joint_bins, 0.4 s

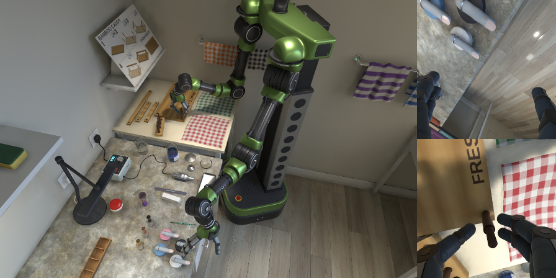R joints -9 1 118 -20 -93 -145, 479 -187 76, -11 7 -99, -84 52 13, 30, tips 0 -24 145, 12 23 147, -12 23 147. L joints 41 34 68 -28 -104 -40, 532 686 73, 33 34 -88, -94 6 -33, 126, tips 0 75 145, 12 -74 147, -12 -74 147. Torso joints 606. Base. Camera 603 1122 1219, -15 -67 -73, -98 22 0

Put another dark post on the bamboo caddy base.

128 150 135 128 106 113 65 128 128 128 128 129 128 128 129 128 128 128 128 128 128 128 255 128 128 128 128 128 128 128 128 128 128 128 128 128
